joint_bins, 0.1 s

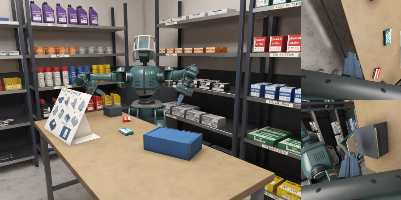R joints 100 66 -99 80 -30 105 -13, 397 -301 984, -44 71 -54, 34 -42 -84, 0. L joints 109 35 -117 50 -46 70 15, 651 265 963, 24 -41 -88, 8 -90 44, 0. Torso joints 297. Base. Camera 2196 175 1303, -98 -6 -20, -6 100 -1

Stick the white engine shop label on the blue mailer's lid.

127 127 129 129 130 122 130 0 128 128 128 128 128 128 128 1 128 128 128 128
